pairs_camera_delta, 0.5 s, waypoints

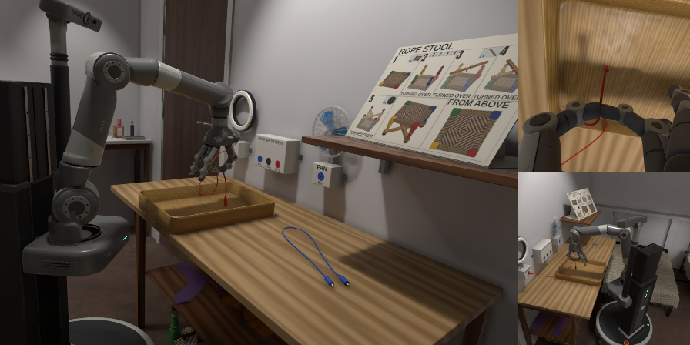R -148 -5 1329, -3 97 25, -73 15 -67, 0, tips 0 -15 160, 30 104 171, 0 3 158, -30 104 171. Base. Camera 439, 8 -97 -22

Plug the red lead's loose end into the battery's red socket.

position x=-44 y=+48 z=+0 rotation rx=-4.4 ry=-2.5 rz=+4.4 grip=+1 thumb thumb_x=+0 thumb_y=+19 thumb_z=-13 index index_x=+0 index_y=-4 index_z=+2 middle middle_x=+0 middle_y=-22 middle_z=-16 ring ring_x=+0 ring_y=-3 ring_z=+1 | base forward=+0 left=+0 turn_left=+0.0
